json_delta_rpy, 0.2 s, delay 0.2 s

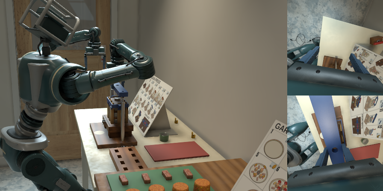R 355 -113 272, 0 0 -100, 93 -38 0, 42. L 440 263 306, 0 0 -100, 93 -37 0, 98. Base. Camera -561 -1476 658, 60 76 -26, 79 -62 3

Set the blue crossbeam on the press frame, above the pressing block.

{"right": {"position": {"x": 0.1, "y": -0.5, "z": -1.3}, "grip": 0.30}}
